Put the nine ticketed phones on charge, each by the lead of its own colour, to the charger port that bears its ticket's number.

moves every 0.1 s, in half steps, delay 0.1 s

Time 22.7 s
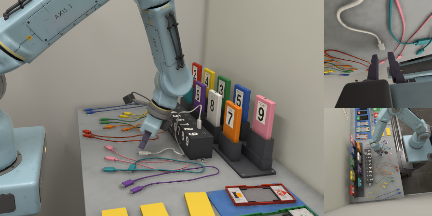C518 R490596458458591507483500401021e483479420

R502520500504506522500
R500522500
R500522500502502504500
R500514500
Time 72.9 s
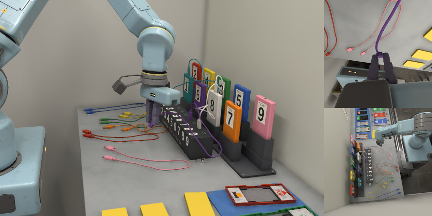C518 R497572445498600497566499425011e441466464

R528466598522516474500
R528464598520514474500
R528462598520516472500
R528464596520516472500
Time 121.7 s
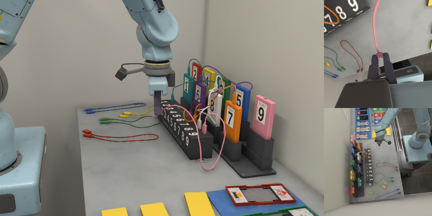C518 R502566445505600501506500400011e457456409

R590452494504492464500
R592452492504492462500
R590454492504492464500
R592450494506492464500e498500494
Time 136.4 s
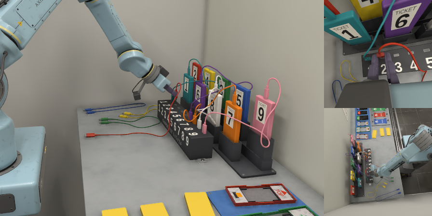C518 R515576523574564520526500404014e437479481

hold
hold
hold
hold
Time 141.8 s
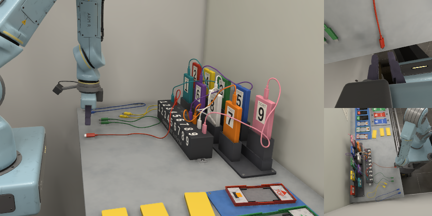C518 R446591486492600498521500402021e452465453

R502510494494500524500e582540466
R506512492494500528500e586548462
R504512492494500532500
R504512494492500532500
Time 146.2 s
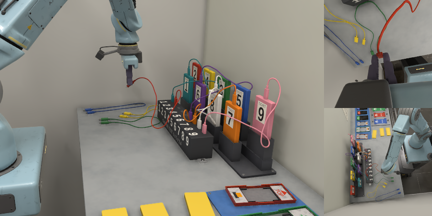C518 R477565515506600501521500402011e460468448

R568460572508500466500
R568460572508500468500
R568462572508500468500
R568462572508500468500
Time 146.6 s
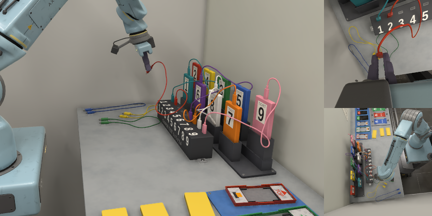C518 R493556531530595506521500402011e456470457

R568460572506502468500
R570460572506502466500
R570462570508500466500
R572464568508500466500
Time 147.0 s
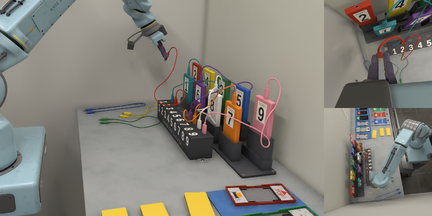C518 R508547547552584510520500402011e453476468

R582476560508500466500
R590492552508500466500
R592510536506500468500e522568538
R584522524506500470500e524564530
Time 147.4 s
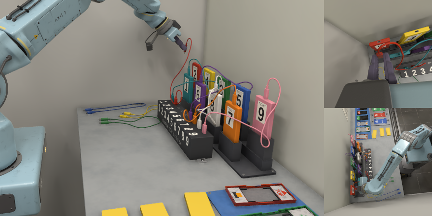C518 R526542559572568514520500402011e454488478

R556532512504500480500
R524534506
R508524500500500498500
hold
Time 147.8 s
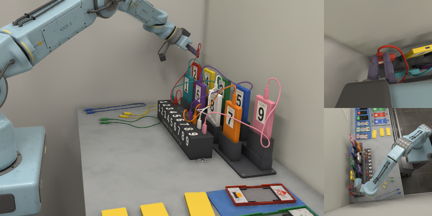C518 R536548561579559516520500402011e457498483

hold
R500502500
hold
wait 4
R500510500
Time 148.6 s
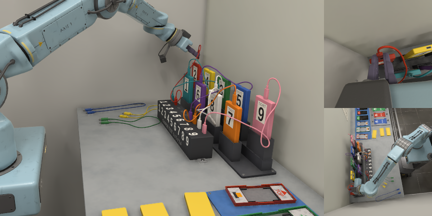C518 R536549561579559516520500402011e457499483

R500518500
R500520502
R500514500
R500512500
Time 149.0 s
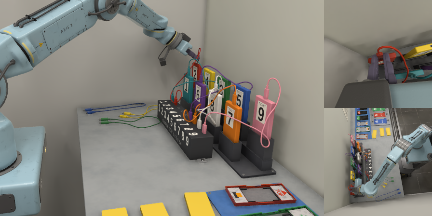C518 R536552561579559516520500402011e458500484

R500514500
R500514500
R500514500
hold
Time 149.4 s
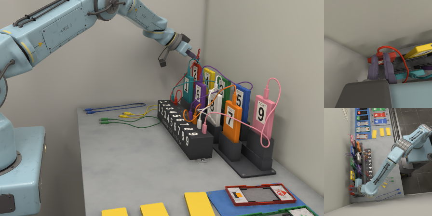C518 R536552561580558516520500402011e457500484

hold
hold
R500518500
R500522500
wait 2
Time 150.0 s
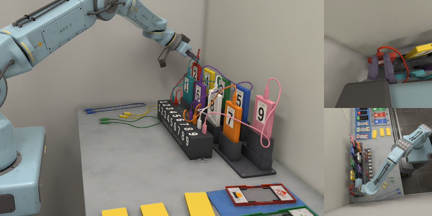C518 R536553561580557516520500402011e457500484

hold
R502520500
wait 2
R500530500
R500536500
R500538500
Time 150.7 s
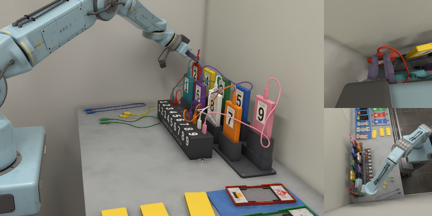C518 R536553561581557516520500402011e457500484

R502528500
R502518500
R502506500
R502504500
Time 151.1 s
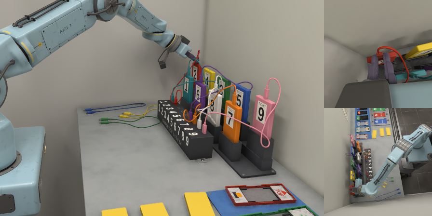C518 R536554561580558516520500402011e457501485

hold
R500504500
hold
R500504500500500500510
R500500502
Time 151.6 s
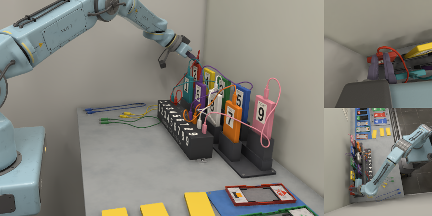C518 R536554561580558516520500402011e457501484

R500498504
hold
hold
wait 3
R482488496500500506500
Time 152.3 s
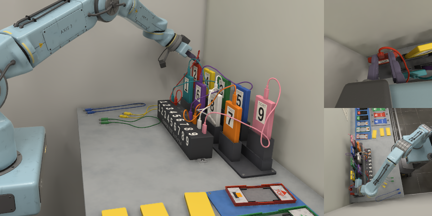C518 R536553562580558516520500402021e457501485

R462476492498500512500
R438458486496500518500
R420458482494500526500
R404470476494500532500
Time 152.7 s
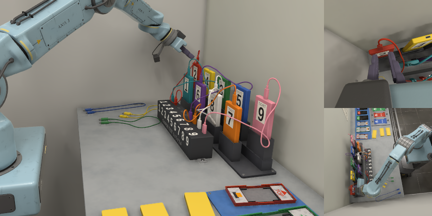C518 R528549560575565515520500402021e455493482

R396492470492498534500e488444462
R400522464492498536500
R408546460492500538500
R414564458490500540500
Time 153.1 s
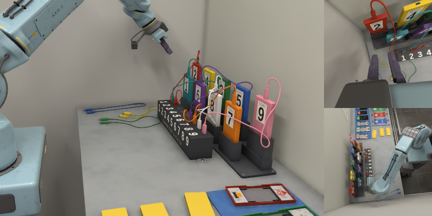C518 R507546554556582512520500402021e452481474

R418572456490500540500
R420574454492500538500
R420574454492498538500
R420572454492498538500
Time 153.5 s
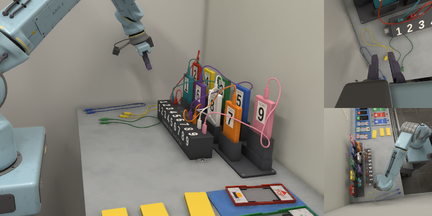C518 R488561544531595506520500402021e454478469

R420572454492500538500e538516484
R418572454490500540500
R422568456490500538500
R422566456492498536500
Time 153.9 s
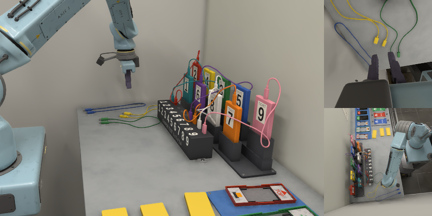C518 R470576534503600501520500402021e462481466

R426558458494498534500
R444544468494500526500
R464528478496500518500
R480514490498500510500
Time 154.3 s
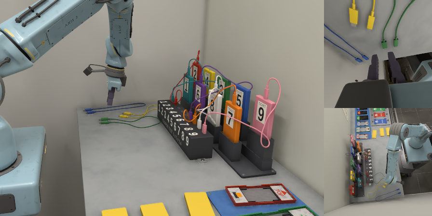C518 R455588526479598495521500402021e468487465

R494506496
hold
hold
hold
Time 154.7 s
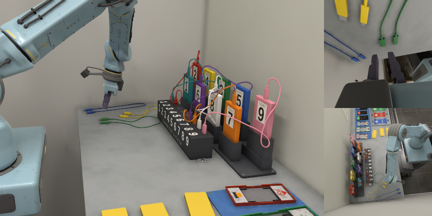C518 R452590525475597495521500402021e470489465

R500504498498498508500e518518496
R498508498496498516500
R500514500494496524500
R498518500492494530500
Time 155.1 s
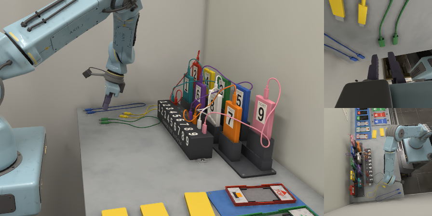C518 R452591524467594492522500402021e473492464

R498522498492494534500
R498522496492496534500
R498522498492496532500
R498522500492496526500
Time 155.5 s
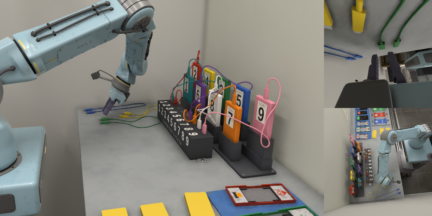C518 R452596524445582485526500403021e481505464

R498524500496498514500
R500524498
R500516498
hold
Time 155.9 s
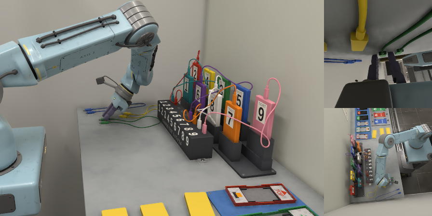C518 R452601524438577482527500404021e484515466

R500502500500500500479
hold
hold
hold
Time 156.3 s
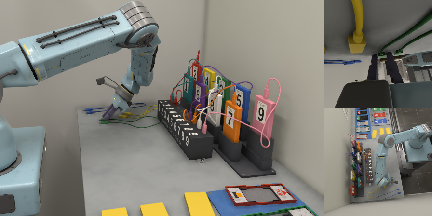C518 R452601523438576482527500404015e484515466

hold
hold
hold
hold
R500492502502500492500
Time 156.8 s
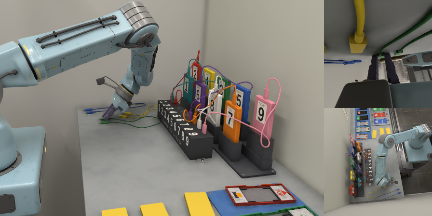C518 R452601523438576482527500404014e484515466

R502480502504500486500e492466492
R506466500508500478500e486446488
R516458498510500470500e478428484
R526456496510500466500
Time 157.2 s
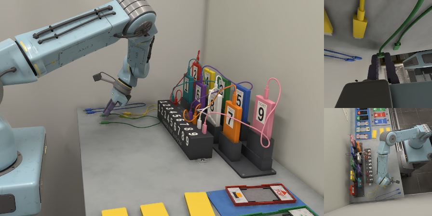C518 R453596524448584486527500404014e482508464

R538462492510500466500
R548468488510500466500
R554472486510500466500
R558474486508500466500
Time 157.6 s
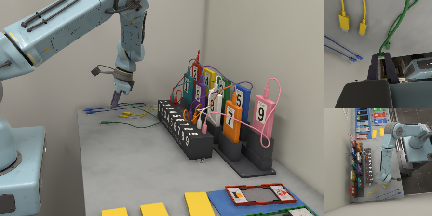C518 R462588522472596492528500404014e476492460

R560476486510500464500
R558476486510500464500
R558474484510502464500
R560474484510502466500
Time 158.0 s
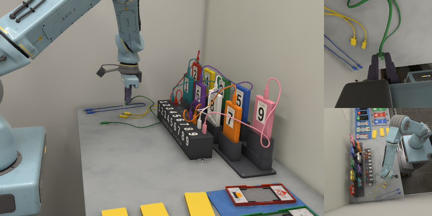C518 R475582518498600499528500404014e469481456

R560472484510500466500e470462486
R560472486510500466500e468466490
R558472486510500464500e462468496
R558474486510500464500e458470502
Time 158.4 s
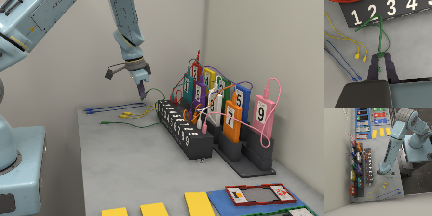C518 R488576515524597507527500404014e462472453

R558474486510500466500e458476508
R560478490510502466500e460484516
R560484492510502464500e464494524
R560492498510500464500
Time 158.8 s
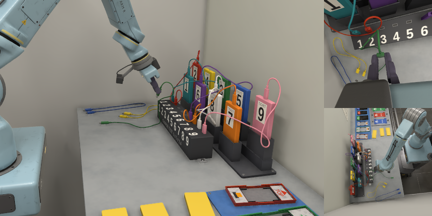C518 R501571512549586514527500404014e453467455

R558500504510500464500e478514540
R556510510508502466500e494526544
R550518514508502470500e512534538
R534526510506500480500
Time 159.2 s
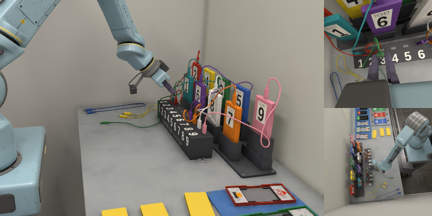C518 R514572513569570519527499404014e449470463

R516530506504500490500
R506520502
hold
hold
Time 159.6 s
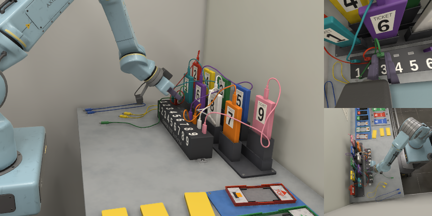C518 R517577514574564520527500404014e453475467

hold
hold
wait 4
R500510498
R500522498
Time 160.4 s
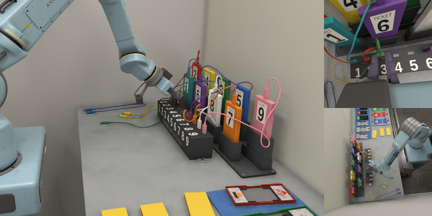C518 R517577514574564520527500404014e453475467

R500524498
R500518498
R500516498
R500520500
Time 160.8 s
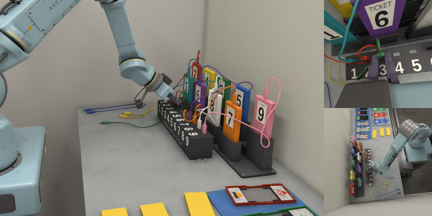C518 R517581513574564520527500404014e455478468

R500530500
R502538500
R502538500
R502534500
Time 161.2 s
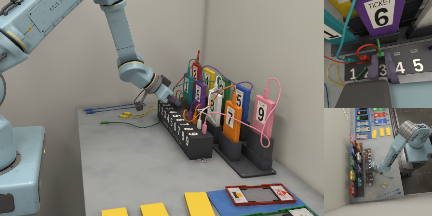C518 R517582513576562521526500404014e456480469

R502518500
R502506500
R502502500
hold
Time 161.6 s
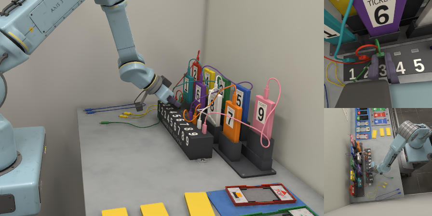C518 R517583514574564520527500404014e456480469

hold
R500500502500500500510
R498498504500500500507e492500506
hold
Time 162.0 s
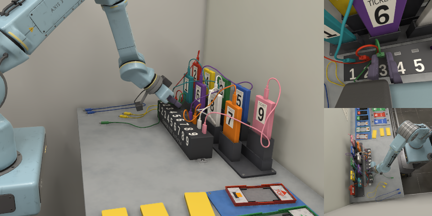C518 R517583514574564520527500404022e456480469

hold
hold
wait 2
R486488496500500504500
R468474492498500508500
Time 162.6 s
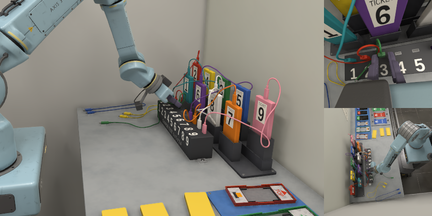C518 R517583514574564520527500404021e455479469

R448458486496500510500
R434450482496500514500
R422452484494500520500
R414464488492500526500
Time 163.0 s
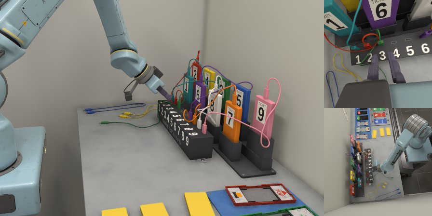C518 R506574511569570519526500404021e448470464

R414492498492502532500
R420520504490502534500
R424536510490502536500
R424538512490502536500
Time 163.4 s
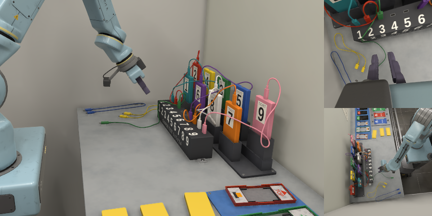C518 R488572510552585513525500403021e442463459

R424538510490502536500
R424540510490502536500
R424538512492502536500
R424538512492504536500
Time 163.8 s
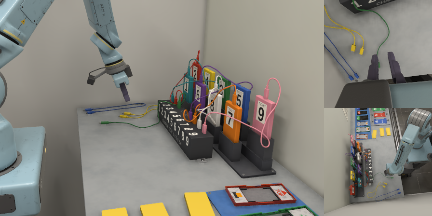C518 R472580513528596506524499403021e448467460

R428538510492504536500
R436536508492502532500
R454528506494500524500
R470518504498500516500
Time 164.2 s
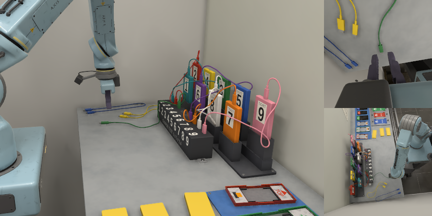C518 R456588515503600500521500402021e457474462

R486508502
R494504500498500504500
hold
R500502500
